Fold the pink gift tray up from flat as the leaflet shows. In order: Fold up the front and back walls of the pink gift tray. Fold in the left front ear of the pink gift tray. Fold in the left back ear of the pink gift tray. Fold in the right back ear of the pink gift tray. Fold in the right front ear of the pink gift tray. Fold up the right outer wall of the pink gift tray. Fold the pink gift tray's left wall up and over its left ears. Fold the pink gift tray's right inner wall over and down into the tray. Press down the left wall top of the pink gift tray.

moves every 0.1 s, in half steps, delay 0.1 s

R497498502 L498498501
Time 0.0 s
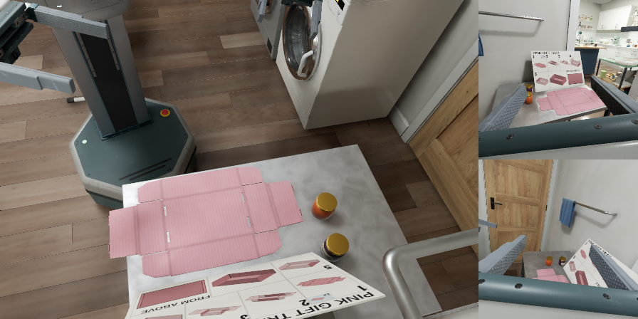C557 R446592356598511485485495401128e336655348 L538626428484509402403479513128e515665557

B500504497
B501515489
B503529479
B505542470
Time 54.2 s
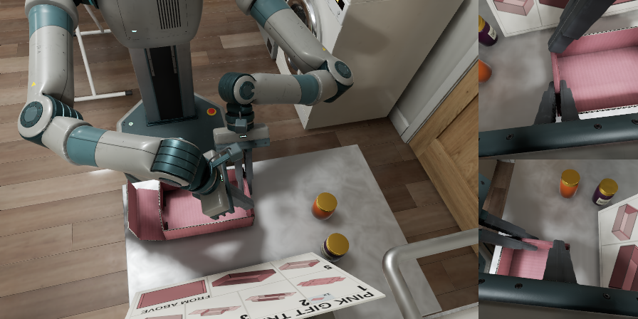C557 R516680332554584510518500402000e407645364 L515692346511581442402501482008e575665426

R497534502 L497504499
R497538502 L498502501
R496540501
hold
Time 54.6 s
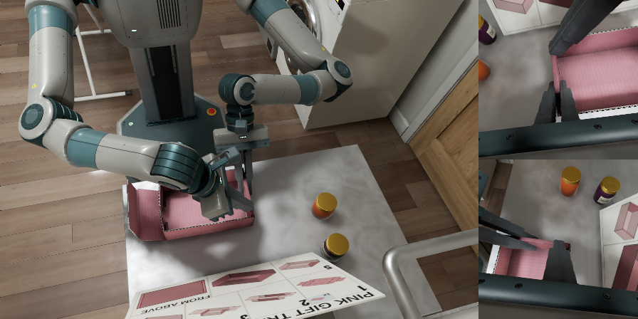C557 R517682333555583509518499402000e406648364 L515693346511581442402500482008e575666427

hold
hold
hold
L497500499501502502526
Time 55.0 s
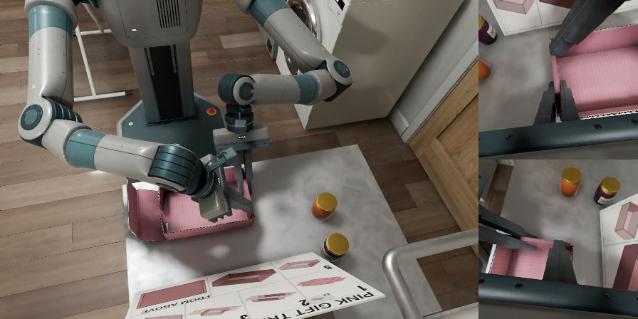C557 R516683333556582510518499402000e405649364 L515693346512581442402501481009e575667427

hold
hold
L502500499500500500500
hold
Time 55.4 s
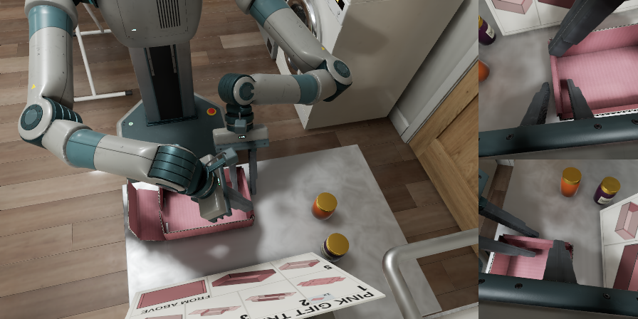C557 R516683333557582510518499402000e405649364 L514693346511581442402500482035e575667427

hold
R497532499 L500500500
R497516499
R496498501 L499496503
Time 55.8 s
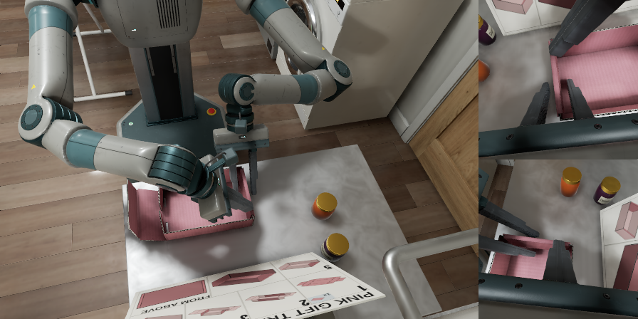C557 R516683333557582510518499402000e405649364 L515693346511581442402500482035e575667427

R487470499 L497468514
R473446497499502506500 L495438528500502500500e513454491
R447432498502516499500 L493428532500516500500e531434503
R416438498504530495500 L493436529500530500500e546436521
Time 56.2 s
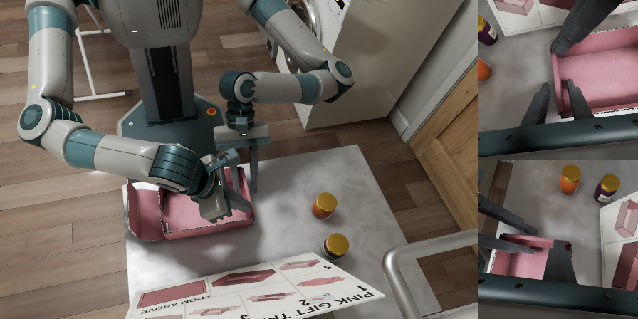C557 R515681332554583510518500402000e405646363 L515690347510581442402500482035e576664426

R395456495507544493500 L494450523500542500500
R388464493509548492500 L493458517498548501500
R386468494510550490500e377520505 L494460516498552501500
R387466495510550490500e383518510 L495462513497552502500
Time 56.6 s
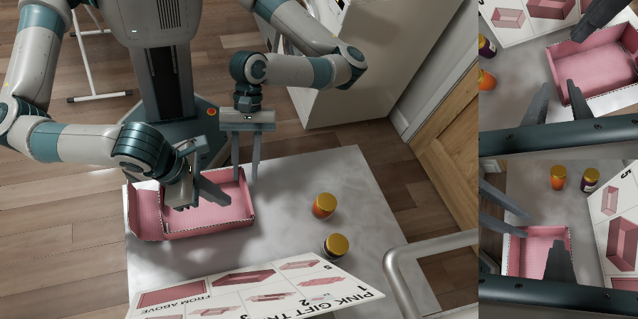C557 R501672331558582501498503400000e388646362 L514681352499580441400500501035e583655430

R386468497510550490500 L487466506497552502500
R384470498512550492500 L477474499497550502500
R382476499510550493500 L468480493498552501500
R382482502510550493500 L463484489498552501500
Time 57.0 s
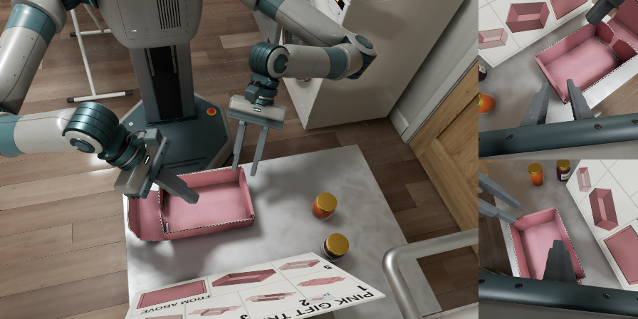C557 R483667330560579488470509405000e368648363 L512675353481580442405499530035e589652437

R382488506509550492500 L462486487499552503500
R384492508510550490500 L462486487498550504500
R384490508510550490500 L464488486497550502500
R382492506510550490500 L464492486497550502500
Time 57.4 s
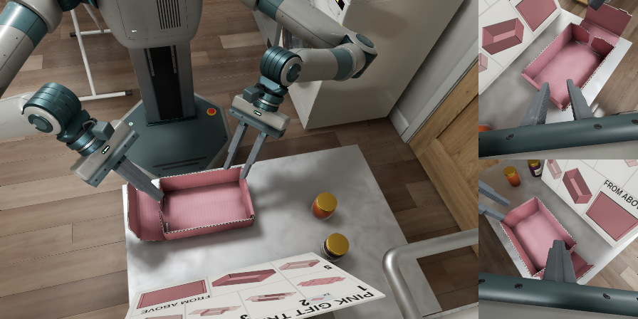C557 R464665330559577475445515418000e351649368 L506673351465579450417499556035e589652436

R382498506509550492500 L464500483497552502500
R385506507510550493500 L464508483497552502500
R389522504510550493500 L467512484498550501500
R396538504510550493500 L467514484498550501500
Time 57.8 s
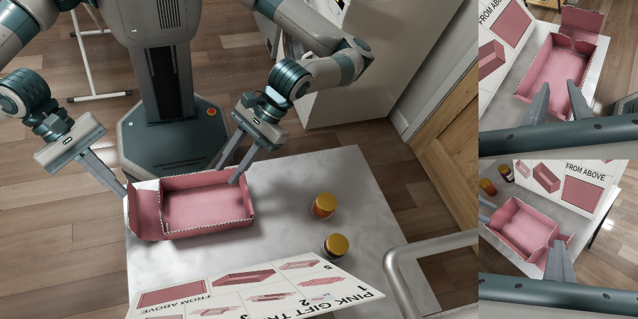C557 R445664330554576463426523437000e335650376 L501673348451578461436499577035e586652433

R409560502509550492500 L467516484498550501500
R428576501509550492500 L467516484497552502500
R446592499509550492500 L467516484497552502500
R460596499509548492500 L470514484497548502500
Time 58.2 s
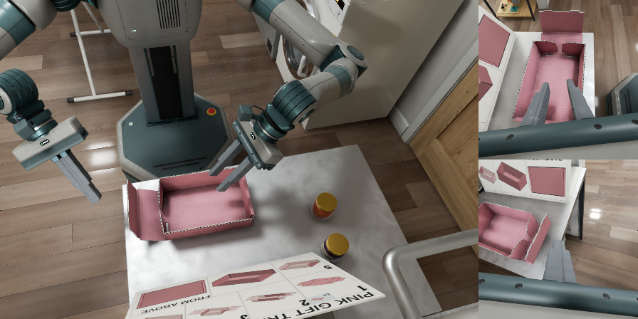C557 R430672330546575453412529462000e324654384 L496676345441577475460499592035e580654426

R474574501505534494500 L478510489498534501500
R486542500503520498500 L487504495
hold
R499502503
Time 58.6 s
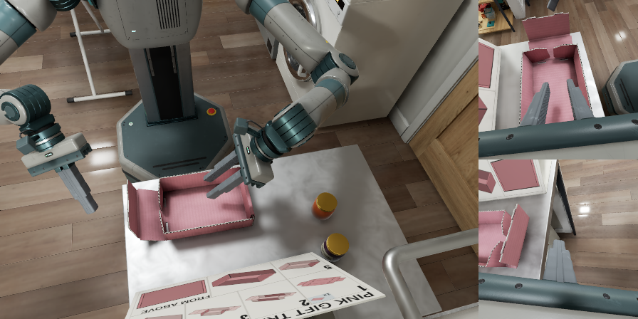C557 R424685329538576447408534482000e322661388 L492678342437576488481500598035e574655420

hold
hold
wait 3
R504498502 L502498503
hold
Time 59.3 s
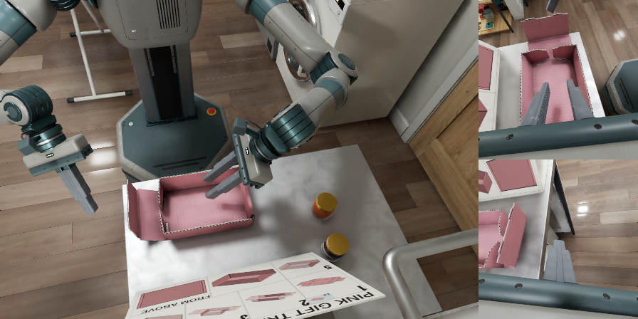C557 R424686329537576447407534483000e322661388 L491678342437577488481500598035e574655420

hold
hold
hold
R506490498499498498540 L495532506500500500465
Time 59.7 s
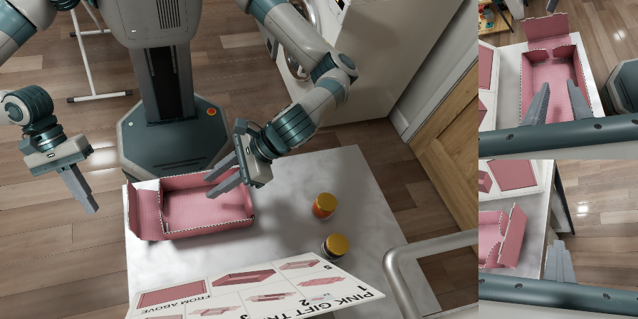C557 R425686329537576447407534483000e322661388 L492678342437577488481500598035e574655420

R512484496501496497540e506490491 L486566512
R522482500501496497540 L472592509
R532486504501498494519 L463594503
R547492509501500484500 L467580498
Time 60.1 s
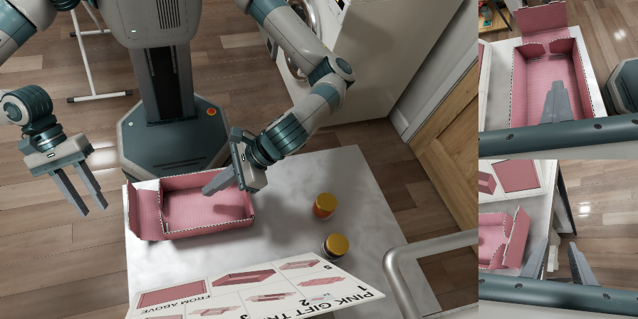C557 R427684329539576448408535482049e323660387 L489688343437577488481500598000e573659421

R560496512505500475500 L480562499
R569502515506500467500 L491538501
R575506516508500463500
R577506517507500461500 L499512503
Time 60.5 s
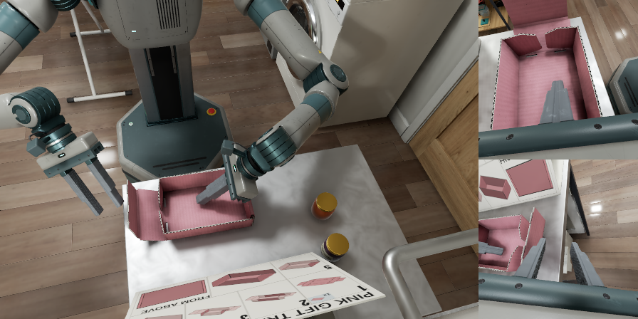C557 R436684331549571450414547483050e326664386 L486697343437576488481500598000e571665422

R578504514506500459500
R578504514508500458500e519556516
R575504514506500459500
R568500514
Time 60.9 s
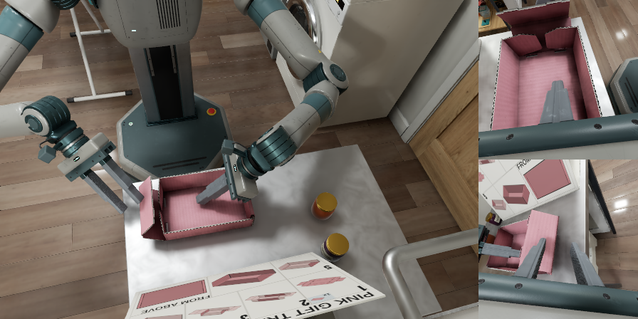C557 R448685333564561452426566486050e330673388 L486697343436576488481500598000e571665422

R560496512502498489500
R551490511499498503500
R546488510499498513500
R544492511497500527500
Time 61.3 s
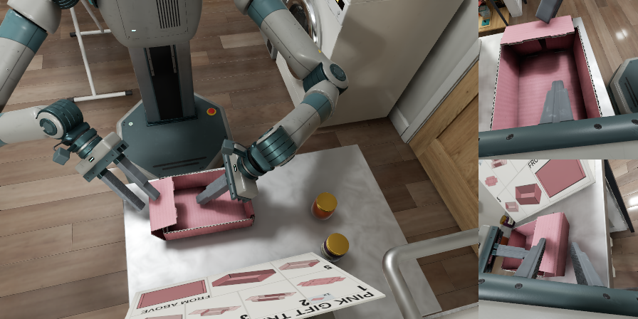C557 R458684335568556453431571486050e335678387 L486697343436576488481500598000e571665422

R543496509495500538500
R540498509490500546500
R533502506489500551500e603444431
R523504506490500553500e598440437
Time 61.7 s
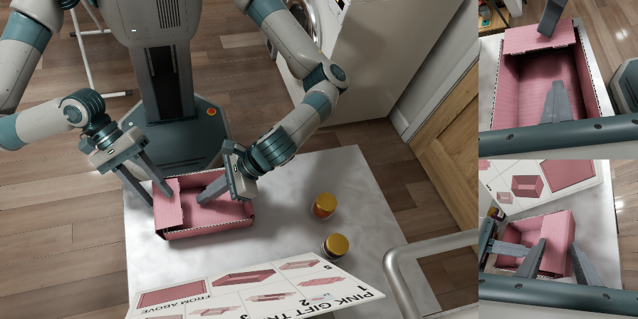C557 R465683336556567451419556484050e348674378 L486697343436576488481500598000e571665422

R517506503490500553500e596438446
R511508502490500553500
R509510503490500553500
R507514503490500553500e587426461
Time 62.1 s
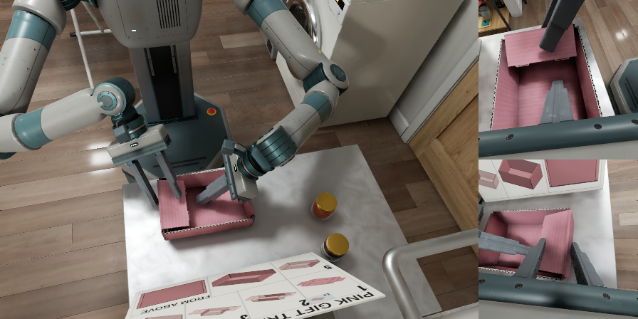C557 R468685337535577447406529481050e364665369 L486697343436576488481500598000e571665422

R502518503491500550500e575414465
R493522500493500539500e545422474
R484526499e515450487
R475526495498500511500e488478496
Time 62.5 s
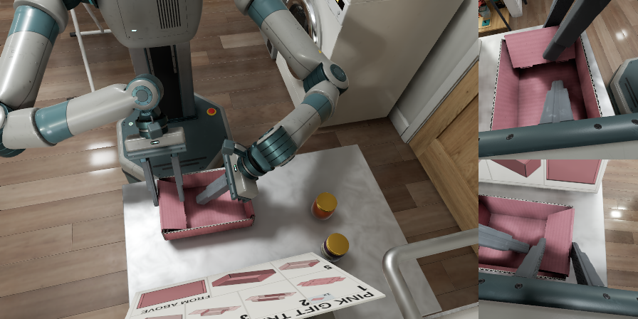C557 R468688337514581443402503480050e376653363 L486697343436576487481500598000e571665422

R469524494
R475516495
hold
hold
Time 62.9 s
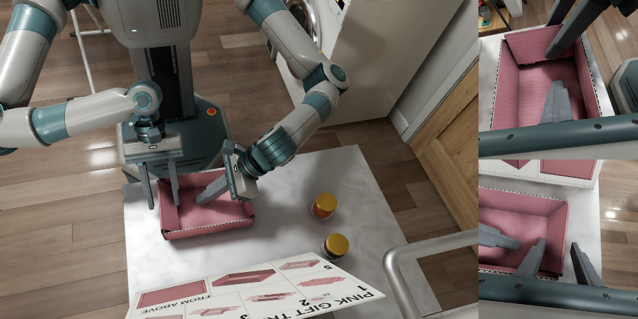C557 R464691336512581442402500480050e374650363 L486697343436576488481500598000e571666422

R497500499
hold
hold
R498498501500500500460
R498498501500500500460
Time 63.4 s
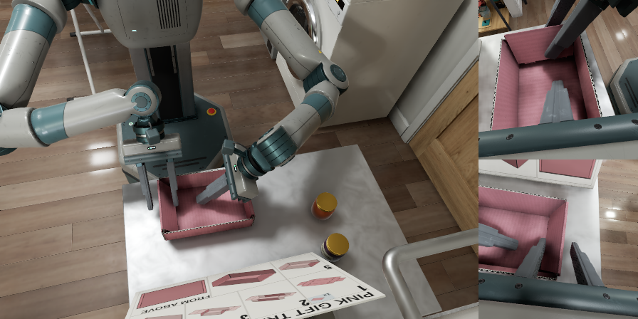C557 R464692336512581442402500480050e373651363 L486697343436576487481500598000e571666422

R497498499500500500469
hold
hold
hold
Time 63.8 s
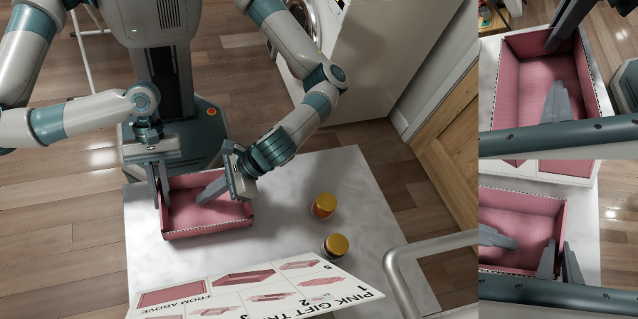C557 R464692336512581442402500480013e373651363 L485697343436576488481500598000e571666422

R501498502500500500500 L499490496502500492500
L499454481503500483500
R501498502 L489420464504500478500
R499498503500500500492 L472398449502500479500
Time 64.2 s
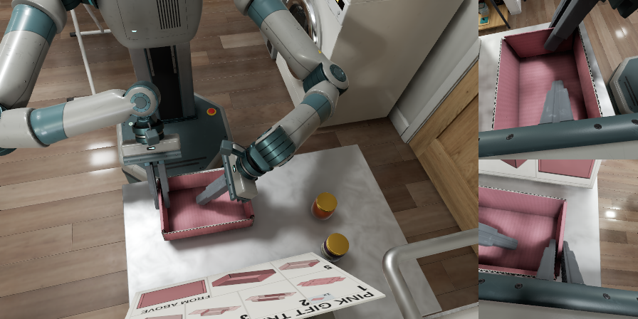C557 R464692336512581442402500480011e373651363 L486696342438578488481500598000e570663420

L453402440501500484500
L437414430
R498498501500500500497 L424442429
L415478437
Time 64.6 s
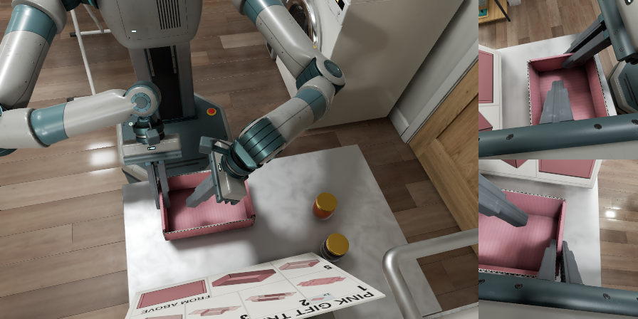C557 R464692336512581442402500480008e373651363 L480680332446583490482500598000e560650408

L426510456
L451530475
R501500502 L478536489
R502502503 L493536497
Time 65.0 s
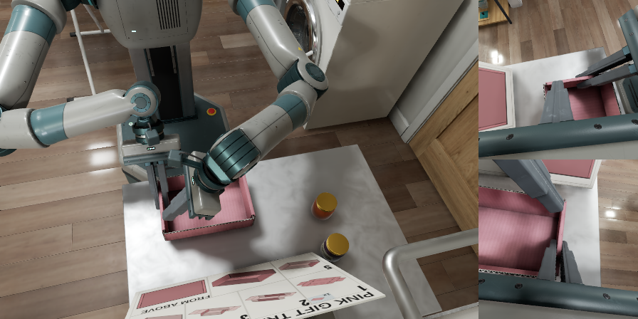C557 R464692336512581442402500480008e373651363 L468679323446584490482500598000e547646400

R501506502 L499532503
R499508503 L499532503
L499536503502500499500
hold
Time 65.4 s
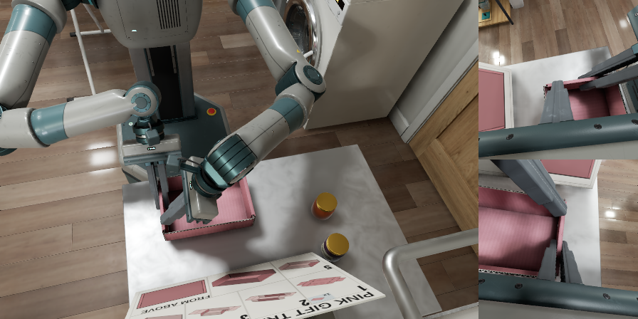C557 R464692336512581442402500481008e373651363 L467682323446583489481501598000e547649400

hold
L501536502
hold
hold
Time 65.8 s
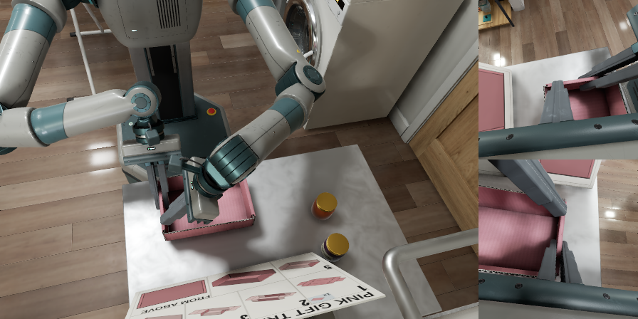C557 R464692336512581442402500481008e373651363 L467683323444582489481501598000e547649400

hold
hold
R501508502500500500505
hold
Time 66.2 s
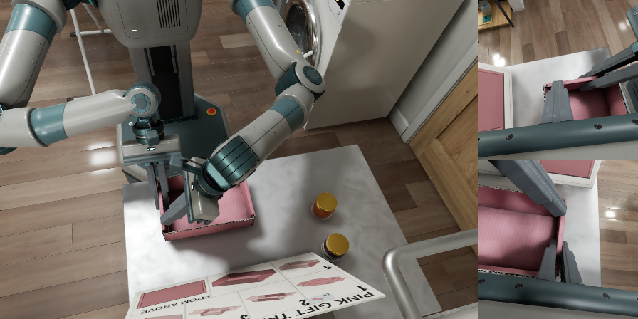C557 R464692336512581442402500481009e373651363 L467683323444582489482501598000e547649400

R502506503500500500526
L499532503
R500500500
hold
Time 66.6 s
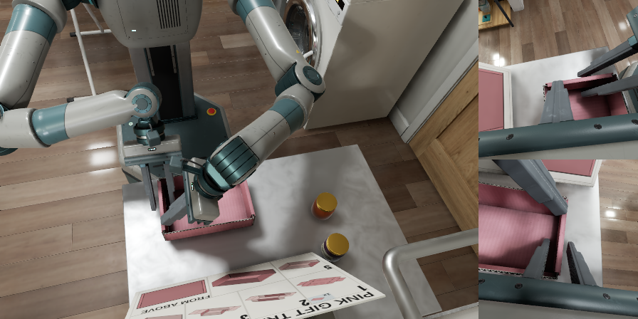C557 R464693336512581442402500480035e373652363 L467683323444582489482501598000e547650401

hold
hold
hold
hold
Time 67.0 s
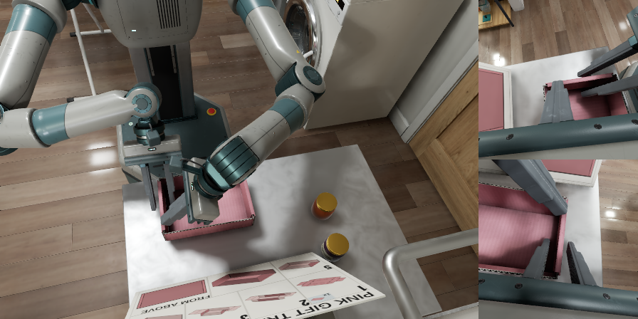C557 R464693336512581442402500481035e373652363 L467683323444582489482501598000e547650401

L499522503
L499504503
R498482508 L505482504
R496450522e499454491 L513454505
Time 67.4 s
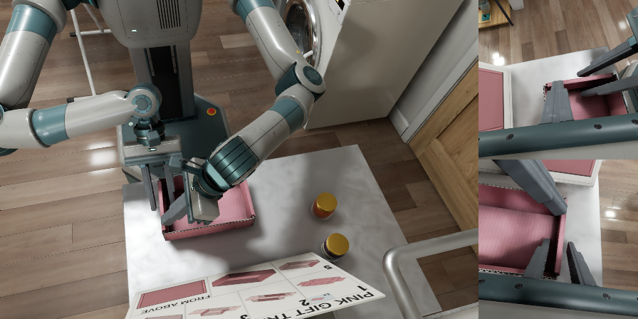C557 R464693336512581442402500481035e373652363 L468683323445583489482500598000e547649400

R492414537e498416487 L537438511502498489500
R488388545e497370485 L571442521504500478500
R472388541502500499500e474358494 L599462526505500465500e513462501
R452406526502500496500e443382505 L614478528508500458500e523438506
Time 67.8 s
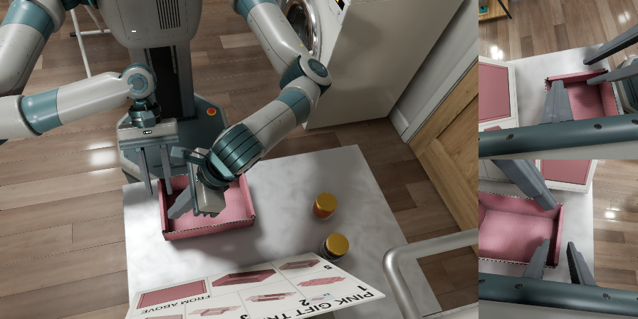C557 R462680341512580442402501480035e373641362 L474676325452587491481500598000e549643400

R433422512504500492500e417422517 L618486530508500455500e523436506
R421434506505500489500e402456524 L619492532509500453500
R419436505504500488500e391474529 L618498537509500453500
R417438504504500488500e395482534 L618502540510500454500
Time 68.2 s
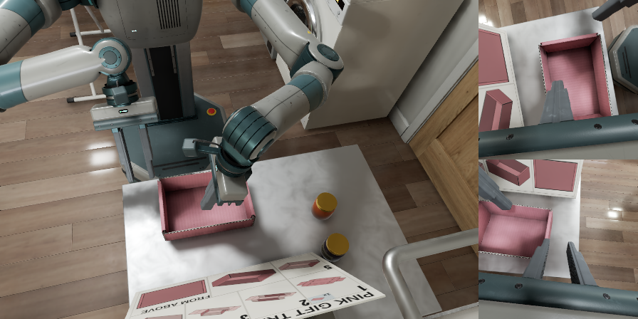C557 R452667343516581443402505480035e362625363 L493674329474596495481500598000e554634402

R419440503504500488500e395482539 L618510540510500454500e525448515
R419438503502500489500 L611522540510500454500e522450514
R432448503500500490500 L590534532507500461500e518452512
R456466504 L556544522505500475500e509474506
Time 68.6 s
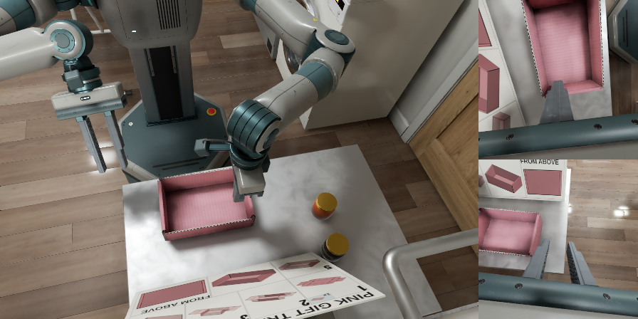C557 R439658343521580444403512480035e345621369 L511676335499600500481500598000e559626404

L530544511e503494501
L512546506e503514501
L504538502e498518497
L499530503e498522497
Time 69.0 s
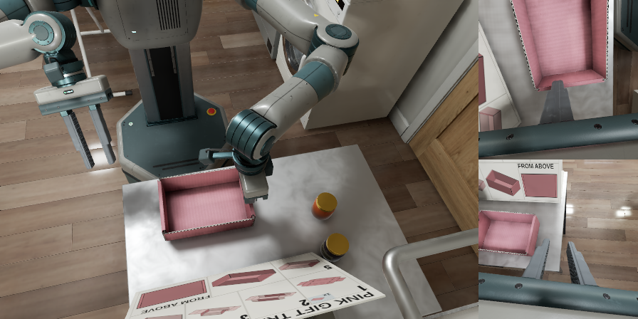C557 R435655343523580444403514480035e338620372 L516683337506600501481500598000e561624406

L501532502e499522498
hold
hold
L502530503
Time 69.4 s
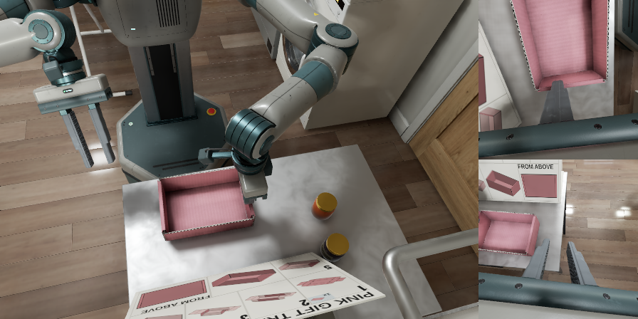C557 R435654344523580444403514480035e338620372 L516683337507600501481501598000e561624406

L502520503
L502504503
L502478503
L502448503
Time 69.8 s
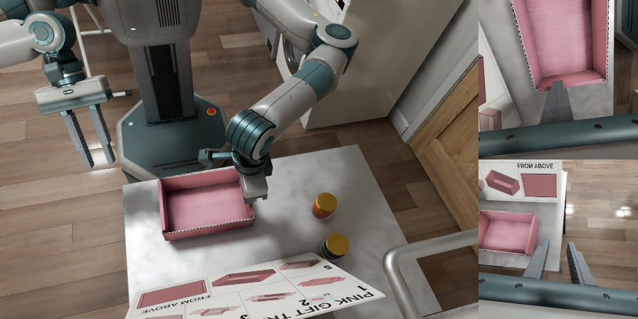C557 R435655343523580444403514480035e338620372 L516683337507600501481500598000e560624406

L499434503
L498444504
hold
hold
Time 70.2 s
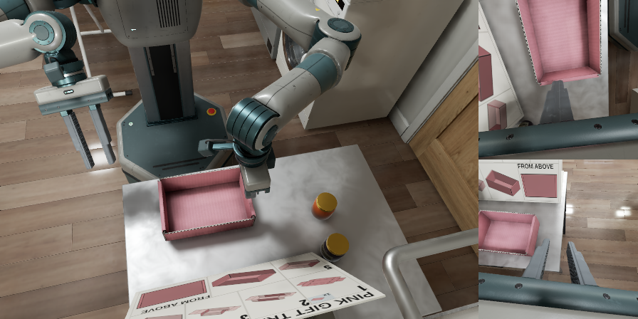C557 R435655343523580444403514480035e338619372 L516675337507600501481500598000e560620406

hold
hold
hold
R499498503500500500540 L512476514497500514540
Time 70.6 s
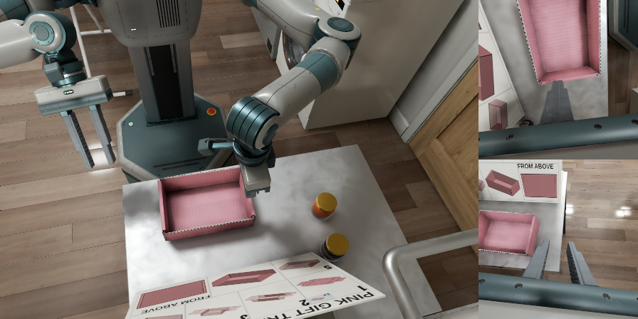C557 R435655343523580444403514480035e338619372 L516674337507600501481500598000e560619406

R499498503500500500540 L522454524494500531540
R502498503500500500540 L532436532492500542540
R502498503500500500512 L534430535491500547540
L534428535491500550531
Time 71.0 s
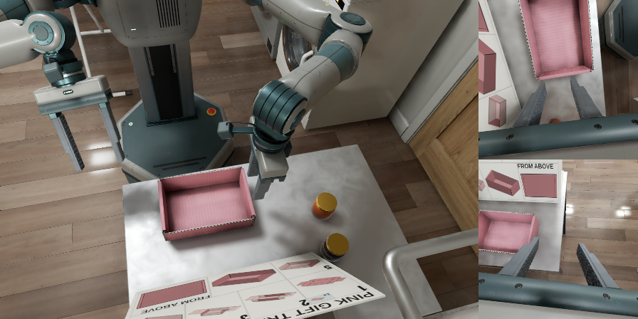C557 R435655343523580444403514480080e338619372 L520667340491600498481500598064e567619411

L533430533491500547500
L524446525495500535500
L513468515496500519500
hold
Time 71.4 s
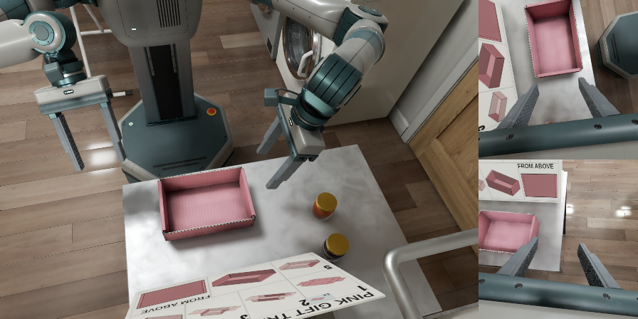C557 R435655343523580445403514480080e338620372 L524657345468595494481500598080e579621421

hold
hold
hold
hold
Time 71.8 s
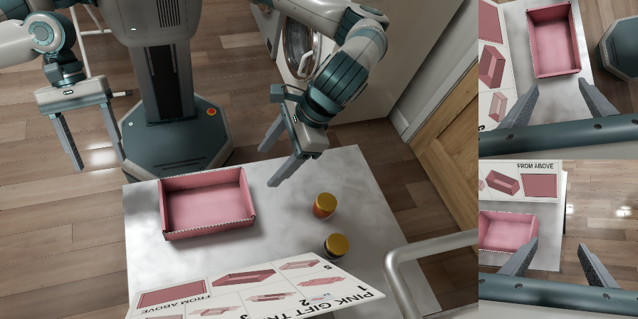C557 R435655343523580445403514480080e338620372 L524657345466594493481500598080e581621423

hold
hold
hold
hold
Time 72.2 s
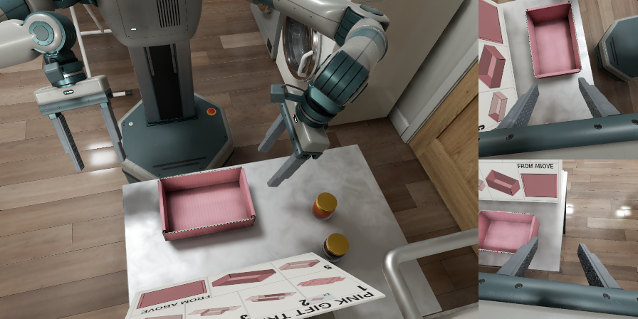C557 R435655343523580445403514480080e338620372 L525657345466594493481500598080e581621423

hold
hold
hold
hold
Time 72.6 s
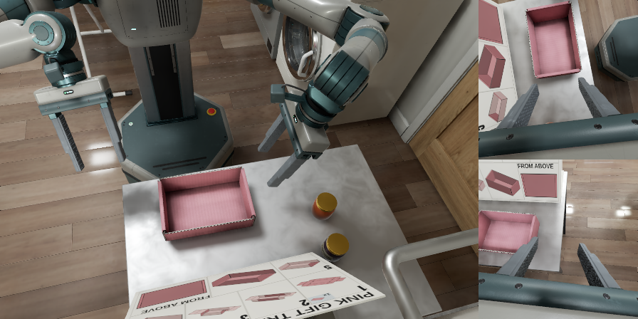C557 R435655343523580445403514480080e338620372 L525657345466594493481500598080e581621423

done
